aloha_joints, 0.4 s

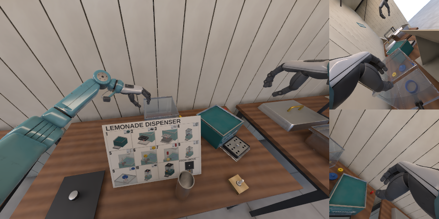R joints 67 63 -26 108 69 -76 17, 552 -341 402, 30 8 -95, 92 24 31, 28, tips 15 25 124, 21 68 125, 4 69 125. L joints 71 36 -47 67 103 -67 -53, 616 177 241, 12 -30 -94, -34 88 -33, 35, tips 15 -22 124, 21 -72 125, 4 -72 125. Torso joints 298. Base. Head 6 40. Camera 156 9 603, 76 9 -65, 11 -99 0
[1.234, 0.630, -0.824, 1.176, 1.791, -1.169, -0.931, 0.37, 0.015, -0.022, 0.124, 0.021, -0.072, 0.125, 0.004, -0.072, 0.125, 1.170, 1.095, -0.449, 1.888, 1.199, -1.335, 0.303, 0.30, 0.015, 0.025, 0.124, 0.021, 0.068, 0.125, 0.004, 0.069, 0.125, 0.298, 0.000, 0.000, 0.000, 0.112, 0.704]

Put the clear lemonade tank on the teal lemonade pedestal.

[1.152, 0.603, -0.829, 1.115, 1.799, -1.117, -1.043, 0.36, 0.015, -0.021, 0.124, 0.021, -0.072, 0.125, 0.004, -0.071, 0.125, 1.169, 1.095, -0.449, 1.889, 1.198, -1.334, 0.304, 0.30, 0.015, 0.025, 0.124, 0.021, 0.068, 0.125, 0.004, 0.069, 0.125, 0.299, 0.000, 0.000, 0.000, 0.112, 0.704]
